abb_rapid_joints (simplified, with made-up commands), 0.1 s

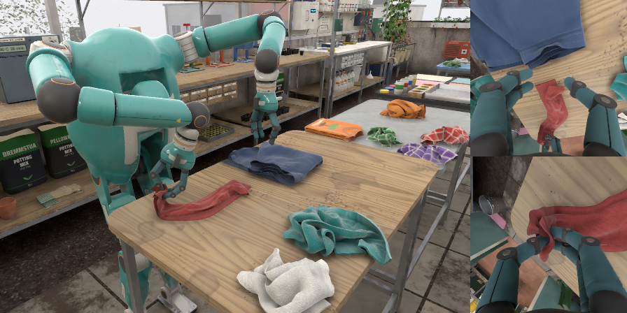R joints 85 38 -83 95 94 -99 28, 372 -126 867, -29 -31 -91, 63 66 -42, 0, tips 0 -8 143, 12 9 144, -12 8 144. L joints 103 68 -98 109 -79 71 44, 440 221 952, 0 0 -100, 97 -23 0, 49, tips 0 34 146, 12 -33 147, -12 -32 147. Torso joints 482. Base. Camera 1088 -558 1317, -65 65 -39, 71 71 -1
T_ROB_R: MoveAbsJ [85.1,37.6,-82.9,94.7,94.2,-99.1,28.4], v10, fine, tool0;
T_ROB_R: g_MoveTo 0.0;
T_ROB_R: Set_thumb [0.0,-7.9,142.5];
T_ROB_R: Set_index [11.5,8.8,144.3];
T_ROB_R: Set_middle [-11.5,8.4,144.0];
T_ROB_L: MoveAbsJ [103.1,68.4,-97.9,108.6,-79.3,70.8,44.1], v10, fine, tool0;
T_ROB_L: g_MoveTo 48.9;
T_ROB_L: Set_thumb [0.0,33.6,145.6];
T_ROB_L: Set_index [11.5,-32.5,146.6];
T_ROB_L: Set_middle [-11.5,-32.3,146.7];
Set_torso [482.2];
Set_base [0.0,0.0,0.0];

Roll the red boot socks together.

T_ROB_R: MoveAbsJ [85.2,36.7,-83.1,93.2,94.4,-99.6,27.8], v60, fine, tool0;
T_ROB_R: Set_thumb [0.0,10.1,132.5];
T_ROB_R: Set_index [11.5,-4.5,138.1];
T_ROB_R: Set_middle [-11.5,-4.7,138.0];
T_ROB_L: g_MoveTo 49.1;
T_ROB_L: Set_thumb [0.0,33.4,145.6];
T_ROB_L: Set_index [11.5,-32.8,146.6];
T_ROB_L: Set_middle [-11.5,-32.6,146.7];
Set_base [0.1,-0.1,0.0];
